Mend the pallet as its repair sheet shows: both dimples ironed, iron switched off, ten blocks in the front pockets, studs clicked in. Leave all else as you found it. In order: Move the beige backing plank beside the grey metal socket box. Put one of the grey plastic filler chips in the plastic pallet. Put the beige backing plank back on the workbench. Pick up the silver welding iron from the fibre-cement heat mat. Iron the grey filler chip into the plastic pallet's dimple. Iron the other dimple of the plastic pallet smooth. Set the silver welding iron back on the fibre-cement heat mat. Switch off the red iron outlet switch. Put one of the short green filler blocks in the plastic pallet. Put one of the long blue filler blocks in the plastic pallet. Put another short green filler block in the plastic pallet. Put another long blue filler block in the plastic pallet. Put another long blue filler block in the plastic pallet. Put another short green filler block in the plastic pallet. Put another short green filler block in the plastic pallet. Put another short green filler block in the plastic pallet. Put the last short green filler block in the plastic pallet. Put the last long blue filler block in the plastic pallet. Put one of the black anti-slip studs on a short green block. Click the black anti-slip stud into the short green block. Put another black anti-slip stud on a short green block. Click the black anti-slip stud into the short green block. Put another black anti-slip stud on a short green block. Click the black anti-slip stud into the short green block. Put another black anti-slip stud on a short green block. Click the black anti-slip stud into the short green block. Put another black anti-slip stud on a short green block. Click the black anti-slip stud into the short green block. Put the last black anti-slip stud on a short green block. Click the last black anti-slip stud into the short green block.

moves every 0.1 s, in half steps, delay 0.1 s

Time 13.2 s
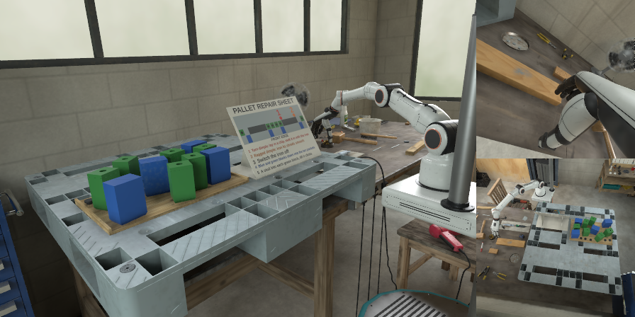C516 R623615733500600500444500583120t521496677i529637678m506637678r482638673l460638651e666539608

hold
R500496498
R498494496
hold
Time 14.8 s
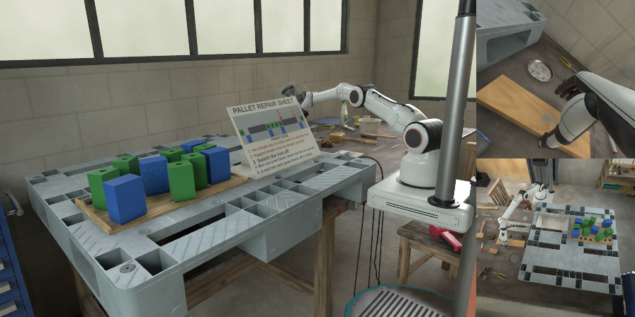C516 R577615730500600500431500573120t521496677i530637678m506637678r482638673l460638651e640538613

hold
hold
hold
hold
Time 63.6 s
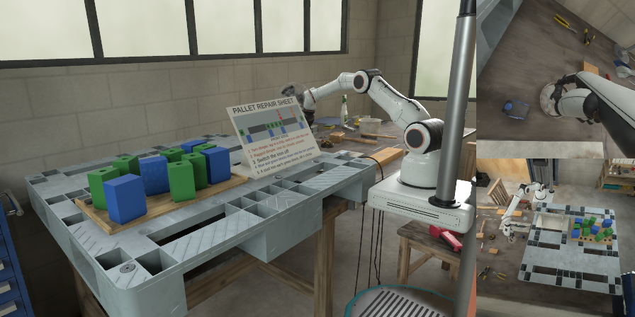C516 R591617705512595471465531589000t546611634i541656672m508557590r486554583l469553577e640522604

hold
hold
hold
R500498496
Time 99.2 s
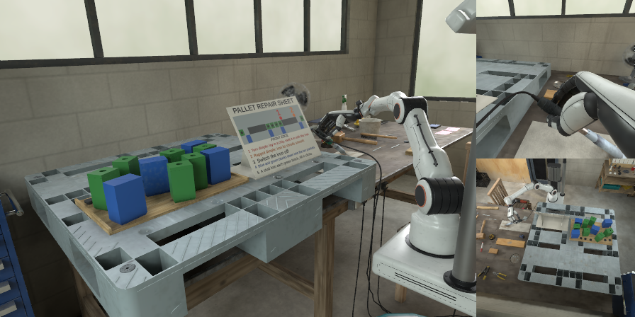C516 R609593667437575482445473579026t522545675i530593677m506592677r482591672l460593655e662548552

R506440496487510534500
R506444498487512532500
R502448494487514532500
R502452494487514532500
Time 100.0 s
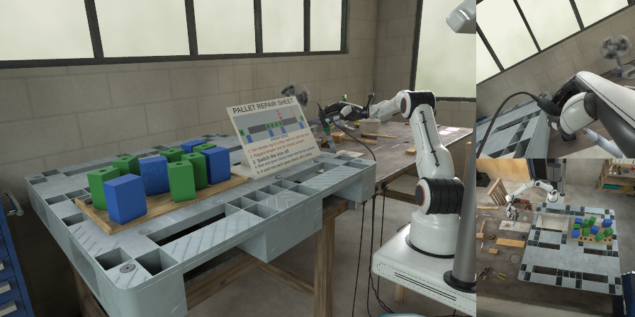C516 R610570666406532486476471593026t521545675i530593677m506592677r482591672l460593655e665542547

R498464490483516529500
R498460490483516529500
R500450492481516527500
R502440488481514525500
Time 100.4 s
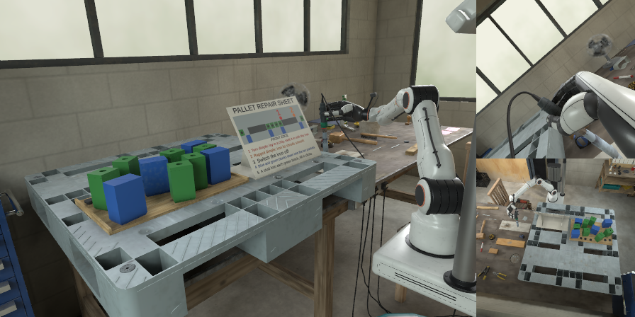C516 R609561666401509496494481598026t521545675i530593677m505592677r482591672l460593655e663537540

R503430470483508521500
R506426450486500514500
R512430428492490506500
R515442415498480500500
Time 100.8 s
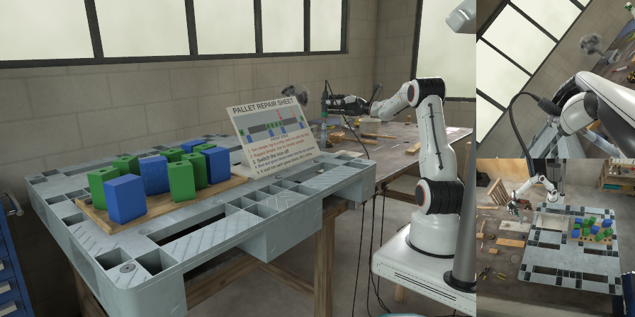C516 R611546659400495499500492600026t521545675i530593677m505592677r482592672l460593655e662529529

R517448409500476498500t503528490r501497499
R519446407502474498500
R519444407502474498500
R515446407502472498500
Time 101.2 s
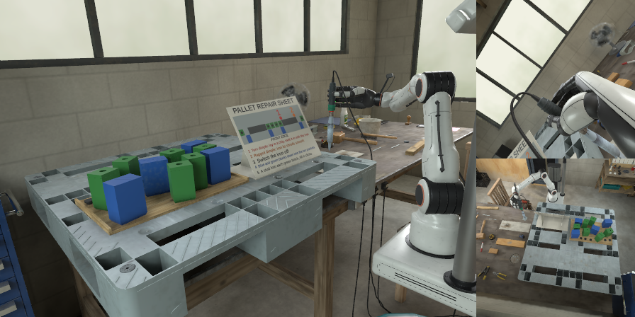C516 R614535639401495484485493599026t521545675i530593677m505592677r482592672l461593655e662524519

R509450406500470498500
R503454408500470498500
R491456406502470500500
R477460405502470500500
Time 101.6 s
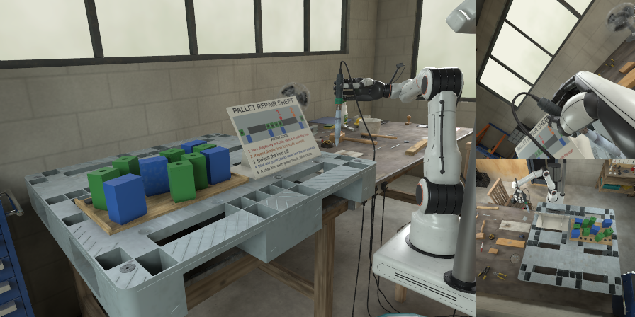C516 R616525618406495467467494594026t521545675i530593677m505592677r483592672l461593655e662521510

R461468407500468498500
R449474412502468498500
R435484418502470500500
R426490420500472500500
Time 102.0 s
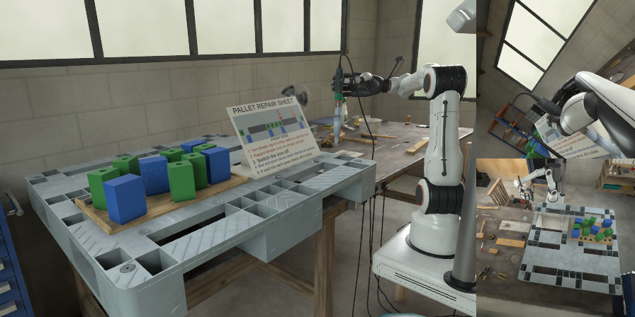C516 R607519598414495448449493586026t521545675i530593677m505592677r483592672l461593655e660520503

R420496426500472498500t504528490r500497500
R416500433502474498500
R414500435502474500500
R414500435500476500500
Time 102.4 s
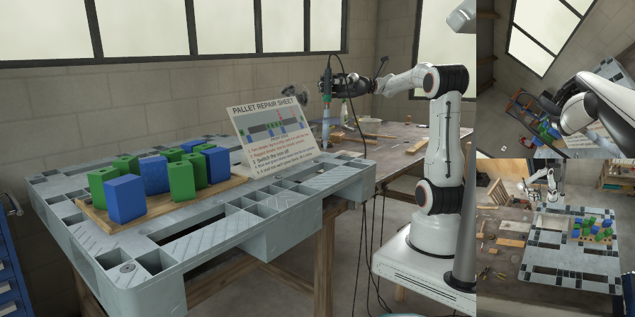C516 R588519580427495431432493573026t521545675i530593677m505593677r482592673l461593655e656519497

R412502435500476498500t505528490r500495499
R412502435500478498500
R414502435500478498500
R414502433500478498500
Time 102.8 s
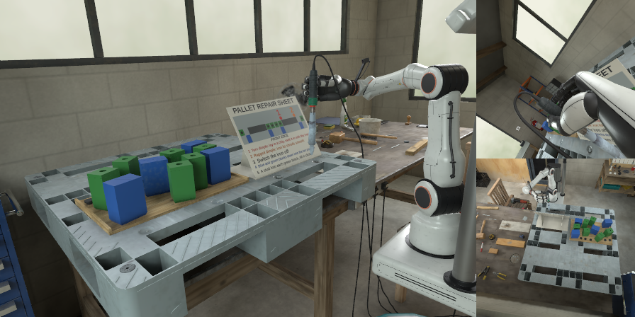C516 R572519567439495421421494561026t522545675i530593677m505592677r482591673l461593655e655518496

R414502435502478498500
R414502437502480498500
R412502435500480500500
R416506437500480500500
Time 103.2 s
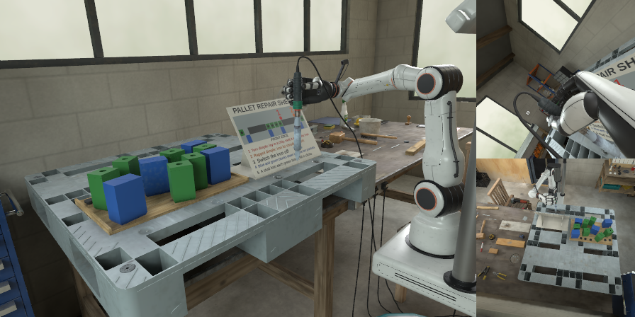C516 R554520552454496412412494547026t522545675i530593677m505592677r482591673l461593655e652519498

R422514444500482498500
R431520454500484498500
R447518466500488498500
R465512477500494500500
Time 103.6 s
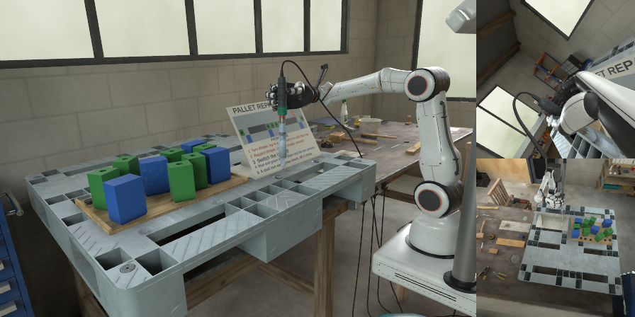C516 R538523541467496406406495533026t521545675i530593677m505592677r482592673l461593655e646520503

R482506487500498500500
R492504494
hold
hold
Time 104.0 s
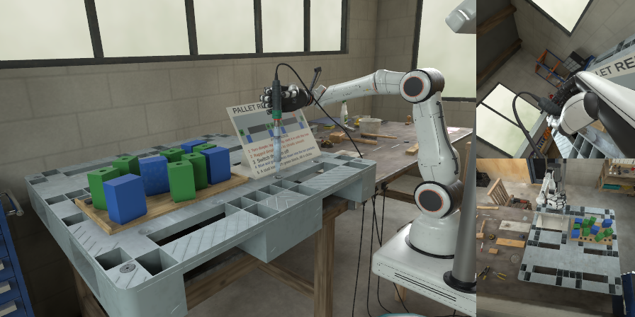C516 R534525538469495405405495531026t521545675i530593677m505592677r482592673l461593655e643521504

hold
hold
hold
hold
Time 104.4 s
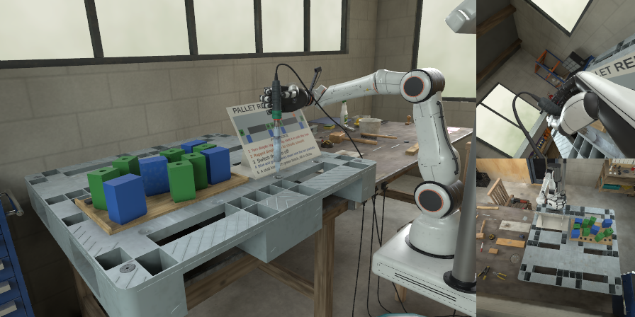C516 R534525538469495405405495531026t521545675i530593677m505592677r482592673l461593655e643521504

hold
R504498498
hold
R504496500
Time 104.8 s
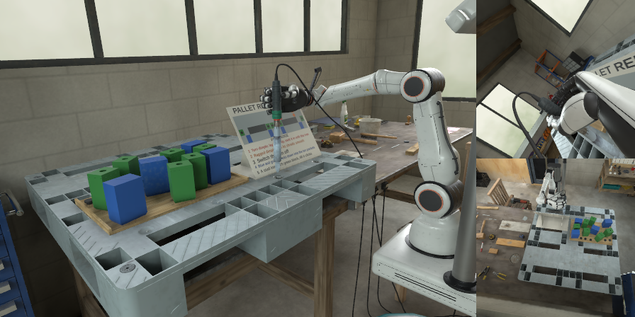C516 R534525538469495405405495531026t521545675i530593677m505592677r482592673l461593655e644521504

hold
hold
hold
hold
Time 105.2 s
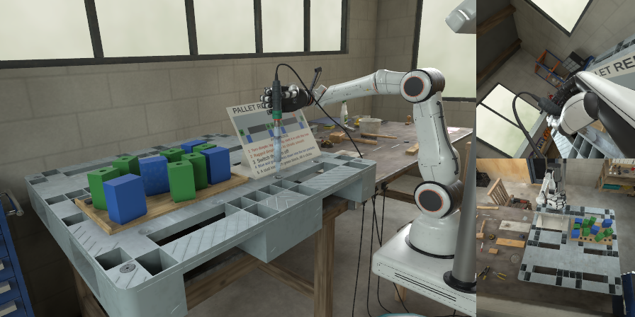C516 R534525538469495405405495531026t521545675i530593677m505592677r482592673l461593655e644521504

hold
hold
hold
hold
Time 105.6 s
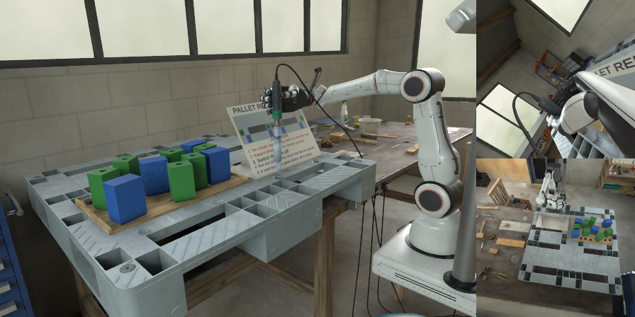C516 R534525538469495405405495531026t521545675i530593677m505592677r482592673l461593655e644521504

hold
hold
hold
hold
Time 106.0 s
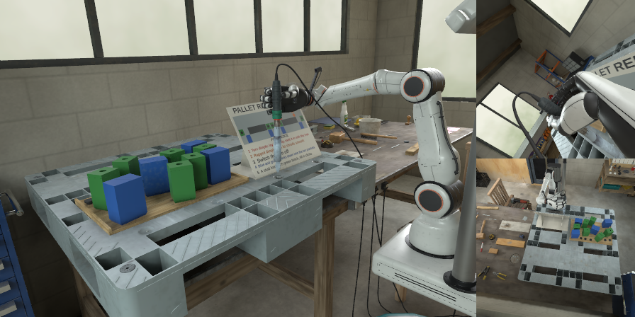C516 R534525538469495405405495531026t521545675i530593677m505592677r482592673l461593655e644521504

hold
hold
hold
hold
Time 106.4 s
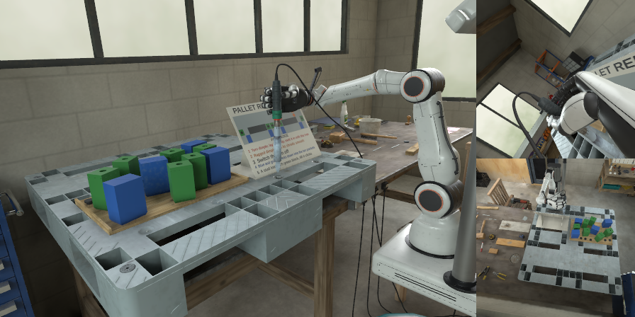C516 R534525538469495405405495531026t521545675i530593677m505592677r482592673l461593655e644521504

hold
R508500502
R512504504
R512508506
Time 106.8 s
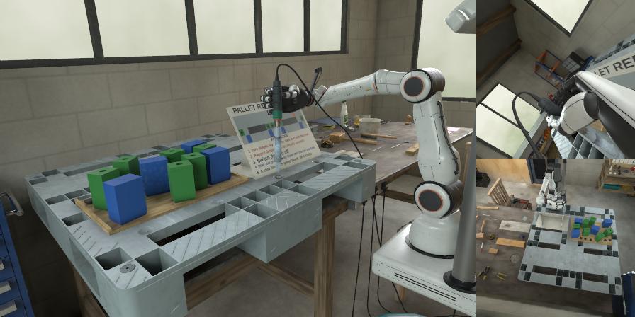C516 R535526539469495405405495531026t521545675i530593677m505592677r482592673l461593655e644521504

R508510504
R504510500
R502506496
R500502496
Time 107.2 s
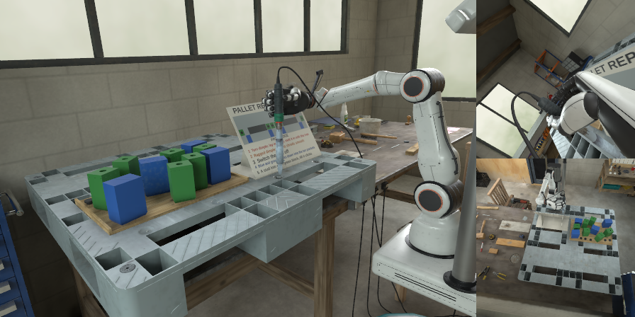C516 R536528539469495405405495532026t522545675i530593677m505592677r482591673l461593655e644521505

hold
R502498498
hold
hold
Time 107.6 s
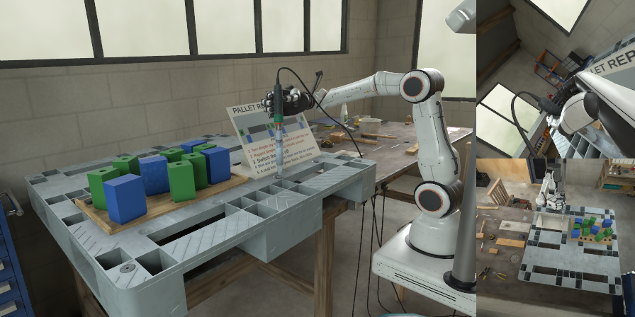C516 R536529539469495405405495531026t522545675i530593677m505592677r482591673l461593655e643521505

hold
hold
R502498498
hold
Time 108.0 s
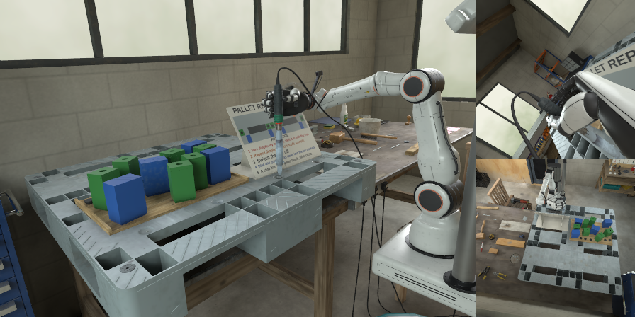C516 R536529539469496405405495531026t522545675i530593677m505592677r482591673l461593655e644521505

R502498498
hold
hold
hold
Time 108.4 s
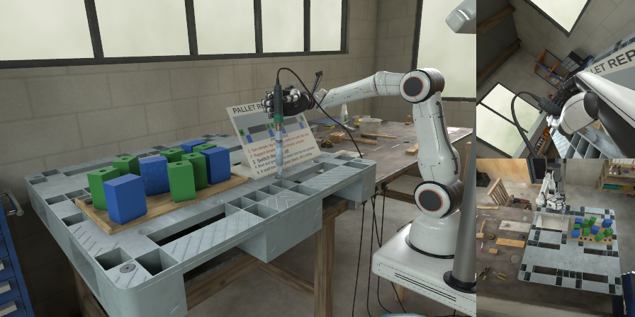C516 R536529539469495405405495531026t522545675i530593677m505592677r482591673l461593655e643521505

hold
R502498498
R502500498
hold
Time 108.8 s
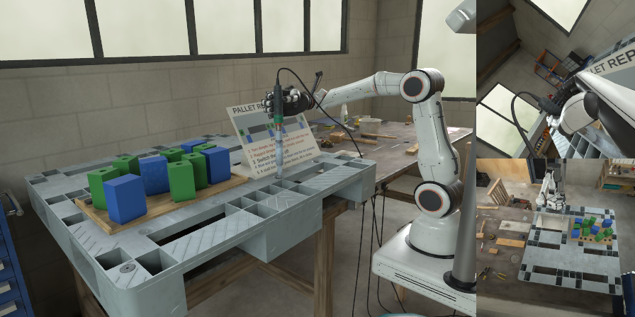C516 R536529539469496405405495531026t522545675i530593677m505592677r482591673l461593655e643521505

R502498498
R502496498
hold
hold
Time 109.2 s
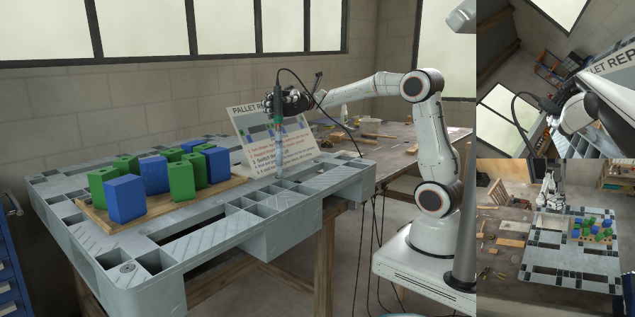C516 R535530539469495405405495531026t522545675i530593677m505592677r482591673l461593655e643521505

R502498498
R502500498
hold
hold
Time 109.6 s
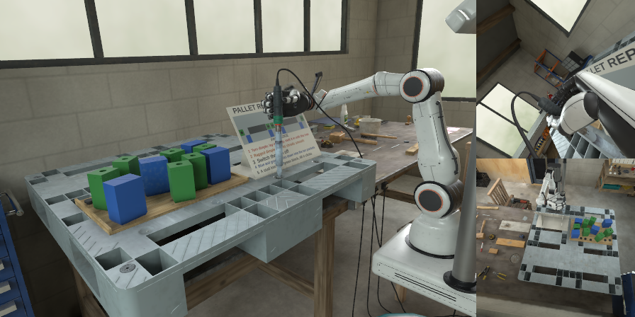C516 R535530539469495405405495531026t522545675i530593677m505592677r482591673l461593655e643521505

hold
hold
hold
R502498498
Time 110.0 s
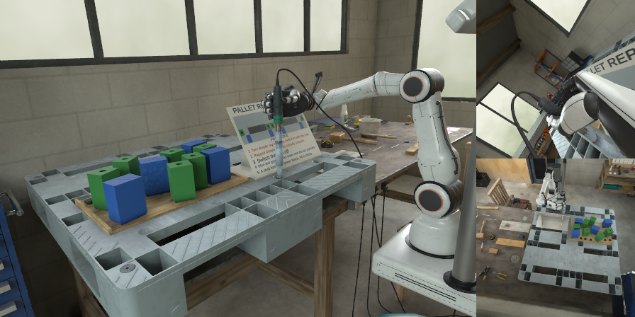C516 R535530539469495405405495531026t522545675i530593677m505592677r482591673l461593655e643521505

hold
hold
R502498498
hold
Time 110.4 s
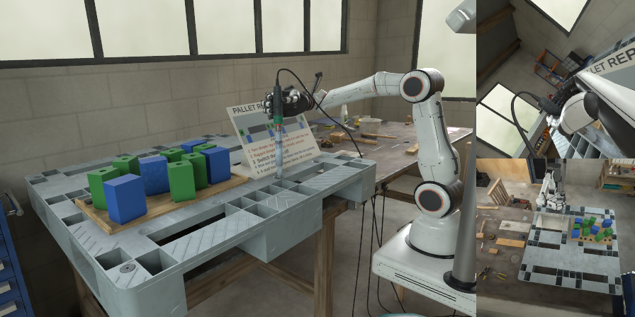C516 R535530539469495405405495531026t522545675i530593677m506592677r482591673l461593655e643521505

hold
hold
hold
hold
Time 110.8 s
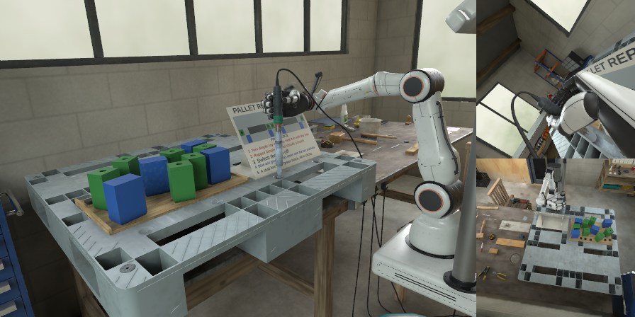C516 R535530539469496405405495531026t522545675i530593677m506592677r482591673l461593655e643521505

hold
hold
hold
hold
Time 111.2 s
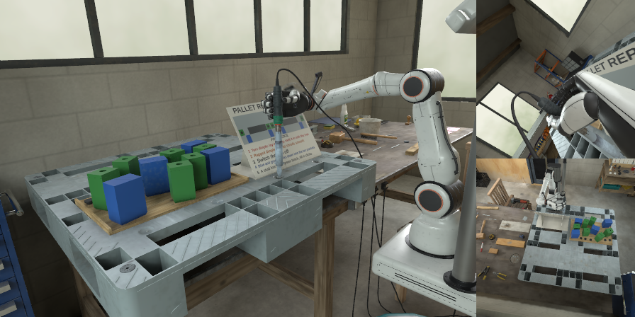C516 R535530539469496405405495531026t522545675i530593677m506592677r482591673l461593655e643521505

hold
hold
hold
hold
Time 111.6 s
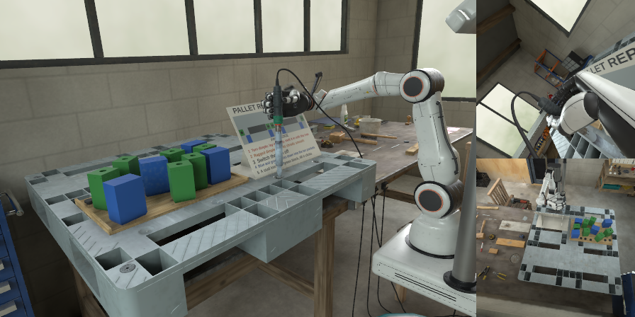C516 R535530539469496405405495531026t522545675i530593677m506592677r482591673l461593655e643521505

hold
hold
hold
hold
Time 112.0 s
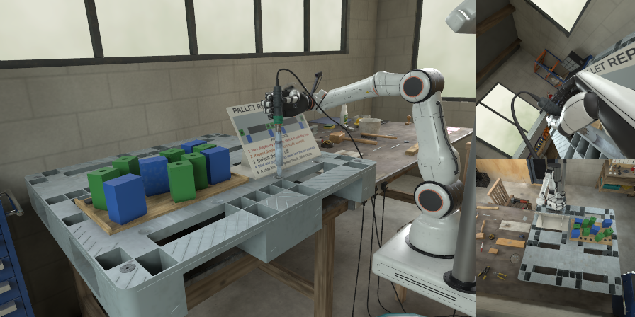C516 R535530539469496405405495531026t522545675i530593677m506592677r482591673l461593655e643521505

hold
hold
hold
hold
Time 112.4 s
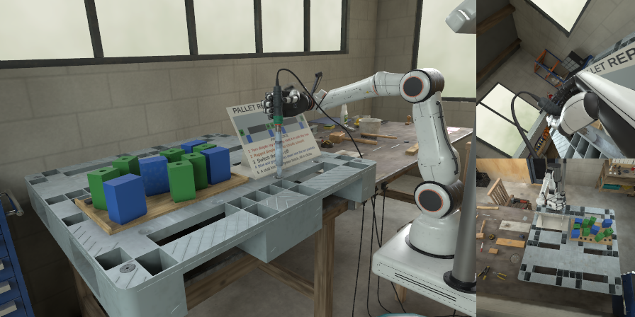C516 R535530539469496405405495531026t522545675i530593677m506592677r482591673l461593655e643521505

hold
hold
hold
hold
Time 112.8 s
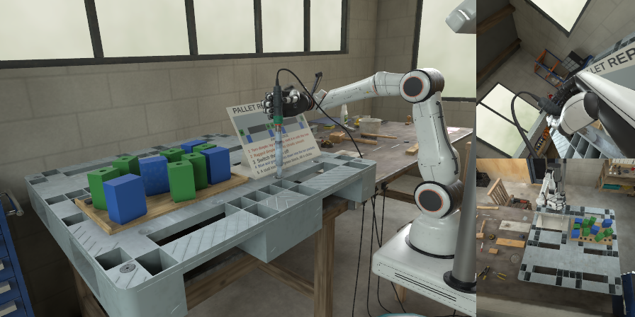C516 R535530539469496405405495531026t522545675i530593677m506592677r482591673l461593655e643521505

hold
hold
hold
hold
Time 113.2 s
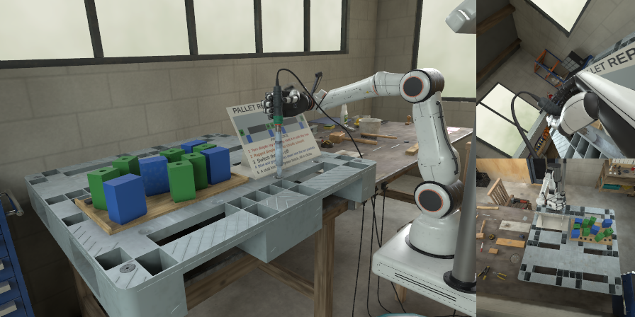C516 R535530539469496405405495531026t522545675i530593677m506592677r482591673l461593655e643521505

hold
hold
hold
hold
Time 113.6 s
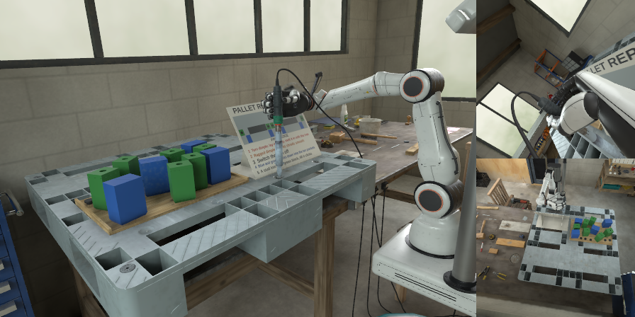C516 R535530539469496405405495531026t522545675i530593677m506592677r482591673l461593655e643521505

hold
hold
hold
hold
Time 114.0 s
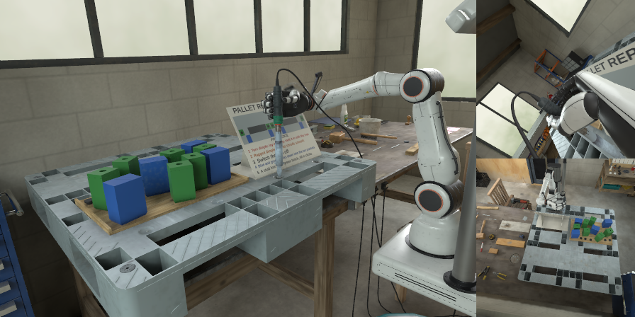C516 R535530539469496405405495531026t522545675i530593677m506592677r482591673l461593655e643521505

hold
hold
hold
hold
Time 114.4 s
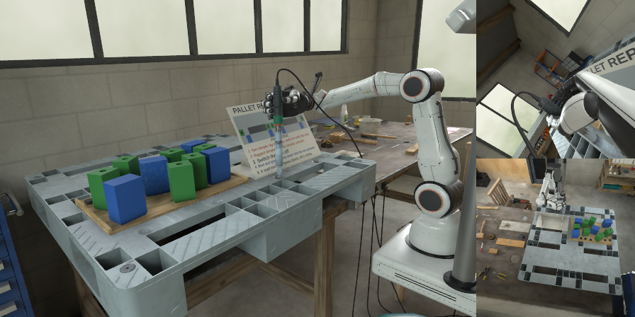C516 R535530539469496405405495531026t522545675i530593677m506592677r482591673l461593655e643521505

hold
hold
hold
hold
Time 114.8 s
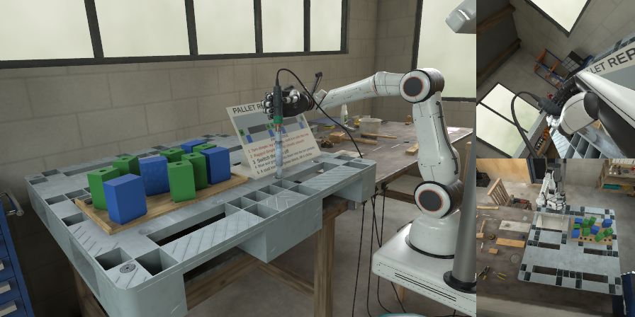C516 R535530539469496405405495531026t522545675i530593677m506592677r482591673l461593655e643521505

hold
hold
hold
hold
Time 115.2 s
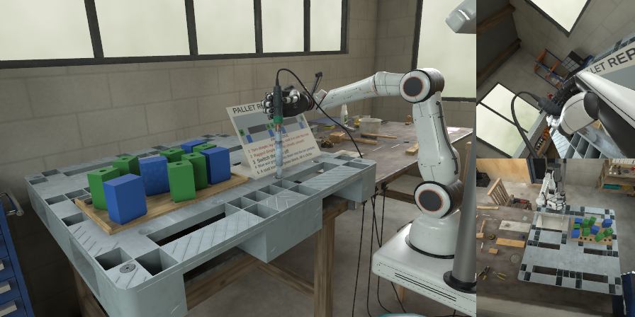C516 R535530539469496405405495531026t522545675i530593677m506592677r482591673l461593655e643521505

hold
hold
hold
hold
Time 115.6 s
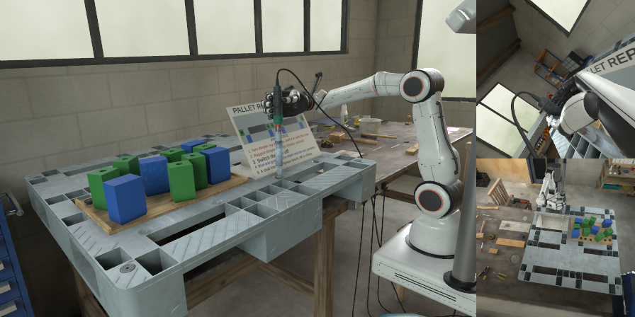C516 R535530539469496405405495531026t522545675i530593677m506592677r482591673l461593655e643521505

hold
hold
hold
hold
